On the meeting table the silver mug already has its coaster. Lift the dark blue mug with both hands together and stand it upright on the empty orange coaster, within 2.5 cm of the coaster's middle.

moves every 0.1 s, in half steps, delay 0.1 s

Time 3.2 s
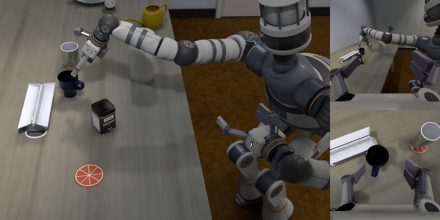C541 R425720557448584515528500596097e518692541 L552686457458507590590508542120e642698412

R494502482501486503500
R496500491501492503500
hold
hold
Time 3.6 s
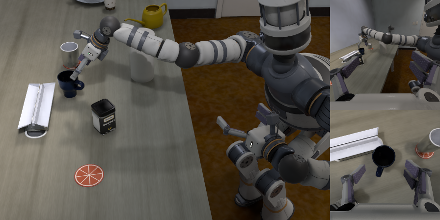C541 R424720554445583511519500598097e519692539 L552686457458507590590508542120e642698412

hold
R489514498
R479530499500502500500
R473540502
R471542501500502500500
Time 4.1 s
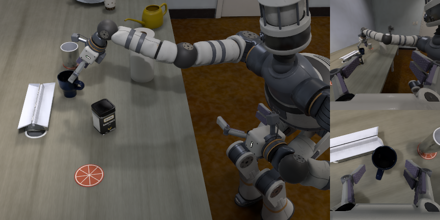C541 R421725554445583512520500598097e518694540 L552686457457507590590508542120e642698412

R470540503
R472540504
R476532504
R482524503499500502500
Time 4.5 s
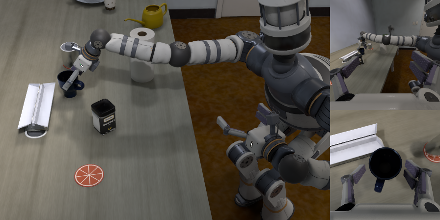C541 R415733555446583512521500598097e513698548 L552686457457507590590508542120e642698412

R491514504
hold
hold
R499498497500500500460
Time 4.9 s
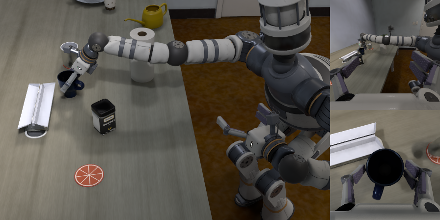C541 R413736555445583512521500598097e511699552 L552686457457507590590508542120e642698412

R499500497500500500460
R500500500500500500460
hold
hold
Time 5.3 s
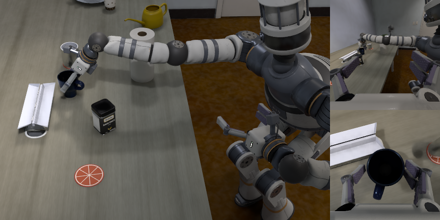C541 R413736555446583512521500598097e511699552 L552686457457507590590508542120e642698412

R500500500500500500460
R500500500500500500460
R500500500500500500490
R500500500500500500490
R500500500500500500490
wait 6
Re500490500
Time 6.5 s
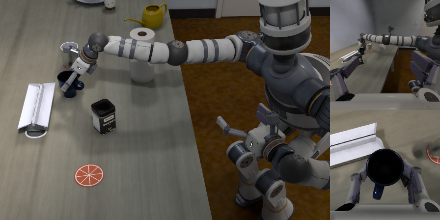C541 R413736555445583512521500598074e511699552 L552686457457507590590508542120e642698412

hold
R503500499500498500500e505484492
R507502497500492500500
R516504493500486500500
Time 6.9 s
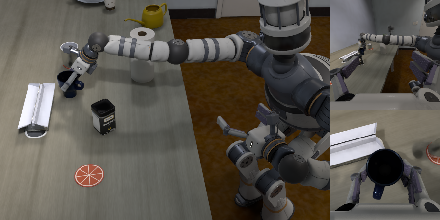C541 R413736555445583512521500598074e512697551 L552686457457507590590508542120e642698412

R521504492500482500500
R527504491500478500500
R528506489499476497500
R528506489499474497500
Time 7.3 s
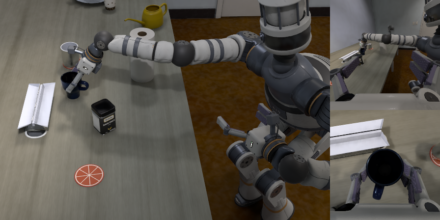C541 R417736554444582504507500600074e517693542 L552686457458507590590508542120e642698412

R530506490500474500500
R530506490500474500500
R528506489499474497500
R528506489499472497500
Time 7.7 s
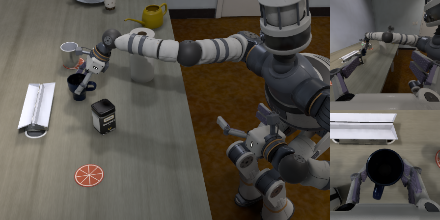C541 R424736551444582493488500599074e521689537 L552686457458507590590508542120e642698412

R528506489500472500500
R528506489500474500500
R525506490499474497500e508480503
R526506488499474497500
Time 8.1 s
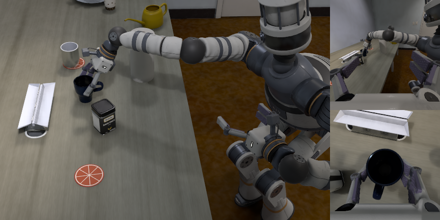C541 R430736549446582482468500595074e524685535 L552686457458507590590508542120e642698412

R527506491501474498500
R528506489500474500500
R532506487498472499500
R535506486499472497500
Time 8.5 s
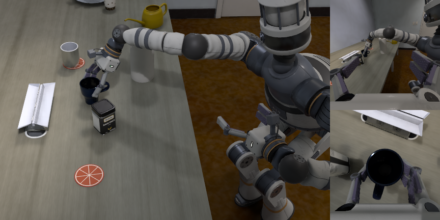C541 R436736547451583472450500586074e525681536 L552686457458507590590508542120e642698412

R536506487501472498500
R539506487500474500500
R543506484498474499500
R544506483499472497500
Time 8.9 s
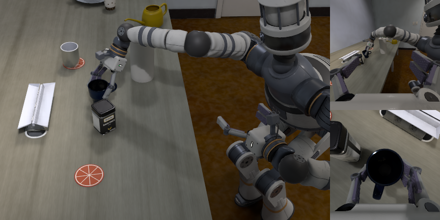C541 R444736544458583462433500574074e528678535 L552686457458507590590508542120e642698412

R547506482501472498500
R546506484500474500500
R547506482500474500500
R546506484501472498500
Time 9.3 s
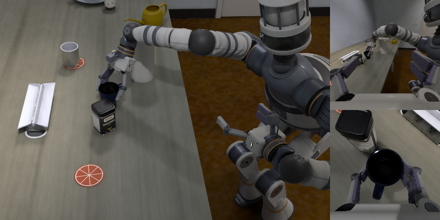C541 R454736540466583455420499559074e531676533 L552686457458507590590508542120e642698412

R546506484499472497500
R544506483499472497500
R544506483501474498500
R539506482500474500500
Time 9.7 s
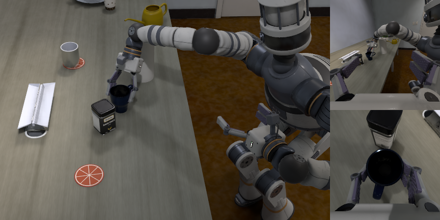C541 R464736536477583449409500542074e534674531 L552686458458507590590508542120e642698412

R537506483500472500500
R531506484500472500500
R524506484500474500500
R519506484500474500500
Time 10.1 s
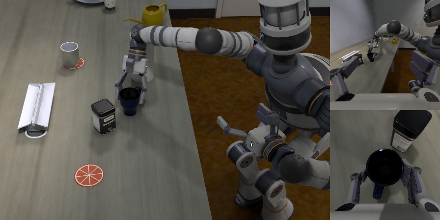C541 R472736533487583445403500523074e536673530 L552686458458507590590508542120e642698412

R518506486500472500500
R516506486500472500500
R514506485500474500500
R515506483500474500500
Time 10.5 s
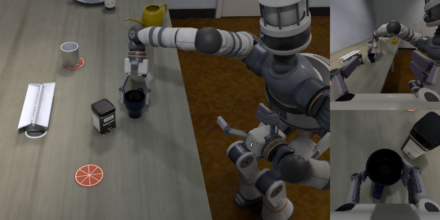C541 R476736529499583444400500502074e535673531 L552685458457507590590508542120e642698412

R514506485500474500500
R514506485500474500500
R517506484500474500500
R517506484500472500500
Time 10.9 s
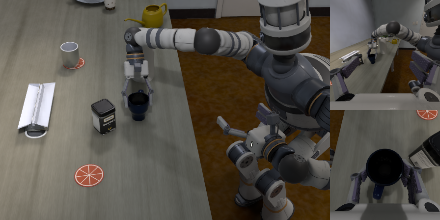C541 R480736526510583445402500482074e534674531 L552685458457507590590508542120e642698412

R514506485500472500500
R514506485500474500500e494498506
R514506485500474500500e499494506
R514506485500474500500e500496504
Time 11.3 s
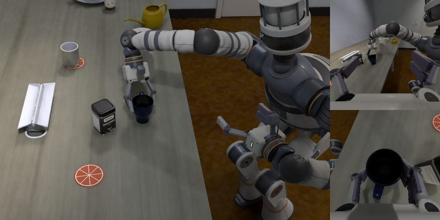C541 R483736523521583448407500463074e534674531 L552685458457507590590508542120e642698412

R514506485500474500500e496496507
R515506483500474500500e497496505
R515506483500474500500e497498505
R515506483500474500500e496496507
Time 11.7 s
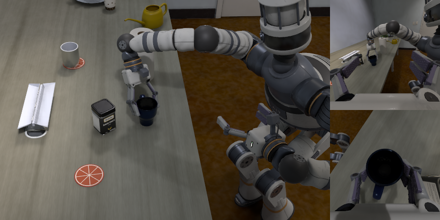C541 R487736520531583453417500445074e533673533 L552685458457507590590508542120e642698412

R513506482500474500500e495496508
R509506478500474500500e492498509
R506506475500474500500e489506507
R504506472500474500500e487512506
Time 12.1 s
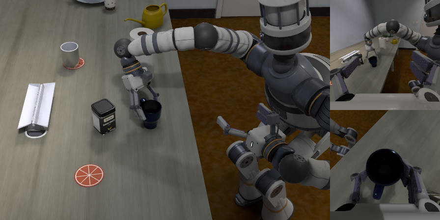C541 R490736515540583461430500429074e532672535 L552685458457507590590508542120e642698412

R501506468500476500500e485516505
R498506466500478500500e484518507
R496506472500482500500
R497506482500488500523
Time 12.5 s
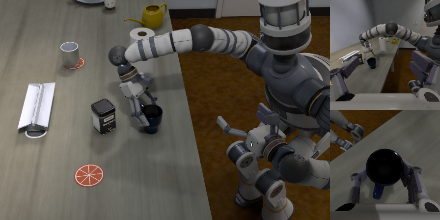C541 R490736509547583469444500417074e529674536 L552685458457507590590508542120e642698412

hold
hold
hold
hold
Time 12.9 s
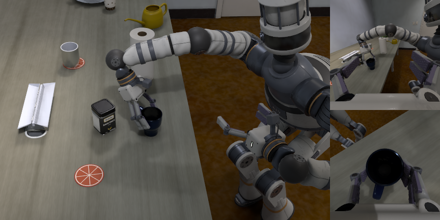C541 R490736506548583472449500414081e527677536 L552686457457507590590508542120e642698412

hold
R500490500
R500470500
R500448500498500499500
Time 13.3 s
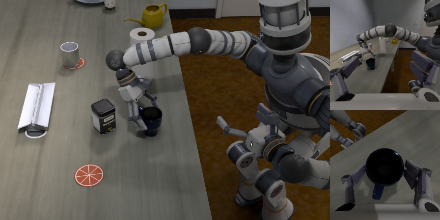C541 R490736506548583471449500414097e527676536 L552686457457507590590508542120e642698412

R500428500496500495500
R500422500493500489500
R500434500490500482500
R503448499489500476500e453514560
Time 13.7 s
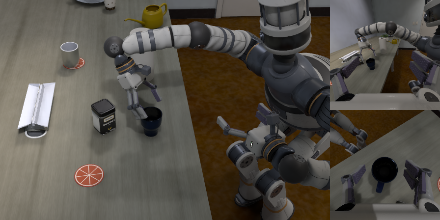C541 R490721506551580469449500414097e526674540 L552685457457507590590508542120e642698412

R503460499489500479500e455516561
R499468502491500488500e470516548
R503482499494498491500e474518534
R504486498495498492500e477524530
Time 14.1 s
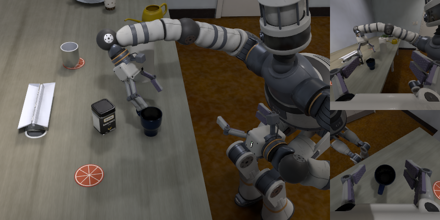C541 R490712506561570464449501414097e518677551 L552685457457507590590508542120e642698412

R498484499496502495500e476524527
R494486501e487516518
Re497506505
R501500498498500499500
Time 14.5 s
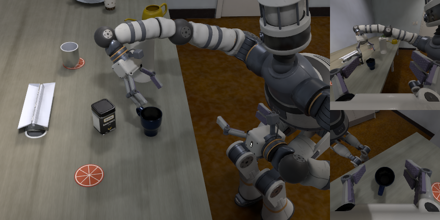C541 R490709506563567462449500414097e514681557 L552685458457507590590508542120e642698412

hold
hold
R502500489497508498500
R505502477494518494500e509460527
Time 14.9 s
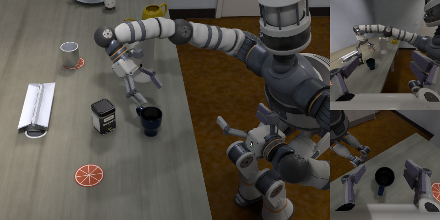C541 R490709506564567462448500414097e514681557 L552685458457507590590508542120e642698412

R508502472491524492500e516450531
R507504466489530491500e518450532
R508504465487534490500e521450527
R507504462487536490500
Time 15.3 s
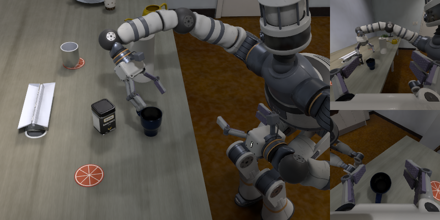C541 R492710500560561447435498424097e516672563 L552686457458507590590508542120e642698412

R506506464489536488500e506476551
R506506464489536488500e488500573
R507502462487534490500e486512579
R507500462486534492500e489514566
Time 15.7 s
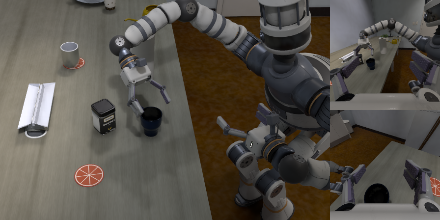C541 R493711492548550428417499444097e518667573 L552686458458507590590508542120e642698412

R507500462487536490500e494512555
R508502465487536490500e498510546
R507502469488534493500e498510541
R504504474489536495500
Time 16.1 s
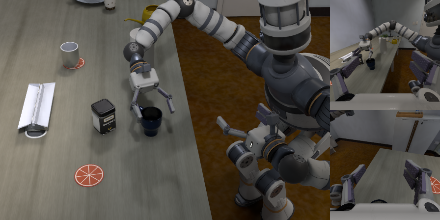C541 R495711484531540414406502467097e516669585 L552686457458507590590508542120e642698412

R500504481489536498500
R498504487490536501500 L497502501
R498502496492538505500 L491508504
R497502505496538507500 L484516507498500499496
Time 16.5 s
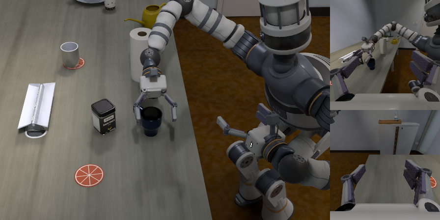C541 R495712479508532406400501492097e516672593 L552686458458507590590508542120e642698412

R498502511500536504500 L476524509
R500504512502536501500e487548525 L469528512499502497493
R503504514504536498500e483556516 L464534513498502496500
R504506517507536497500e485546502 L458538514498502496492
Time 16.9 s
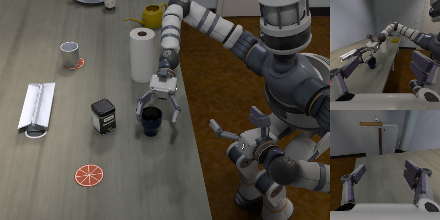C541 R495712480480531407402498521097e514680600 L547690459458508591591508541118e637698411

R506504518508536495500e488526493 L457540516498500496500
R507504519507536493500e493504481 L456542515498500496497
R509502520508536491500e496486472 L454542516498500496500
R508504517508536491500e497478463 L454542516497500498497
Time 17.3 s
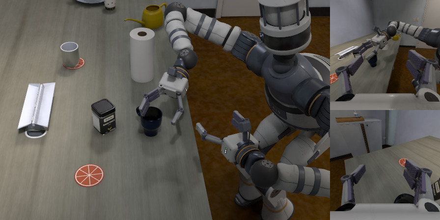C541 R497713485457537418411500546097e511686599 L538699463460511591592506540106e628700412

R508504517508536491500e497480456 L454544516497500498500
R508502517507536493500e495488452 L454544516498502496497
R508504517507536493500e498484447 L456542515498502496500
R508506517507536493500e503476443 L454542516496500495497
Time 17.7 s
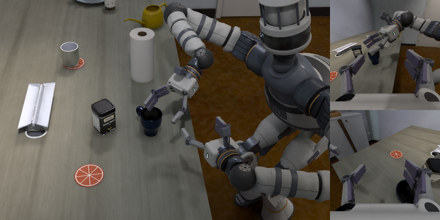C541 R499714489440544434427502568097e511683590 L527709467462513592593504538100e617702413

R509506515507538493500e505474439 L454542516
R510506518506538494500 L454542516498500496497
R510508518505538496500 L456544515498500496500
R510510518507538497500 L456542517497500498497
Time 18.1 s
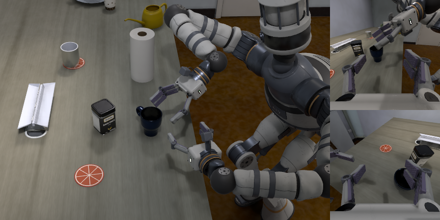C541 R502715493427551455448502586097e511678578 L517718470464516592593502536094e606705417

R510510518507538497500 L455542519497500498500
R509508520507538497500 L455542519496500495500
R509510520505538496500e514498443 L459542521
R512512519504538498500e518490448 L463536522497500498497
